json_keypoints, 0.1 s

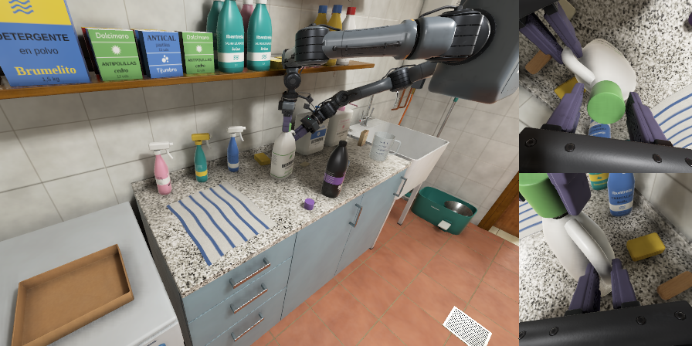R 544 224 1052, 27 73 -63, 94 -33 3, 19. L 529 302 1124, 0 0 -100, -64 77 0, 56. Base. Camera -218 1036 1513, 67 -52 -53, -59 -80 5
{"right": {"points": [511.1, 136.8, 1127.5, 525.2, 230.7, 1051.4, 562.3, 217.8, 1052.5]}, "left": {"points": [529.3, 302.2, 1244.1, 504.7, 331.0, 1124.0, 553.5, 272.3, 1124.2]}, "base": [0.0, 0.0, 0.000]}

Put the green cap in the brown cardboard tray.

{"right": {"points": [511.6, 136.8, 1125.9, 533.0, 228.1, 1050.3, 551.9, 221.5, 1050.3]}, "left": {"points": [529.1, 302.3, 1243.5, 511.2, 335.7, 1123.4, 546.5, 268.0, 1123.6]}}
